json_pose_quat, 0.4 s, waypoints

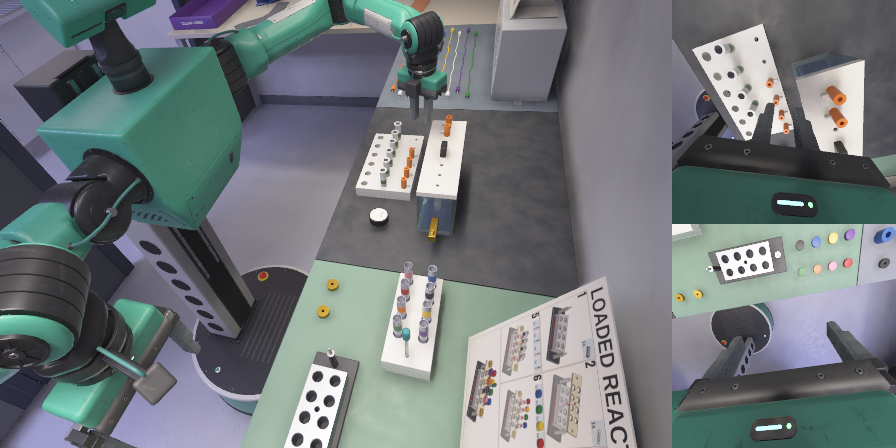R 381 -479 321, 0 0 -100, 0 -100 0, 110. L 565 318 176, 1 0 -100, 89 -45 0, 26. Base. Camera 680 -546 748, -30 61 -74, 95 28 -15
{"right": {"position": [0.381, -0.479, 0.321], "rotation": [0.001, -1.000, 0.000, 0.001], "gripper": 0.110}, "left": {"position": [0.565, 0.318, 0.176], "rotation": [0.000, -0.852, -0.523, -0.003], "gripper": 0.026}, "base": [0.000, 0.000, 0.000]}

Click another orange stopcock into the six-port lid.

{"left": {"position": [0.552, 0.324, 0.158], "rotation": [0.002, -0.959, -0.282, 0.000]}}
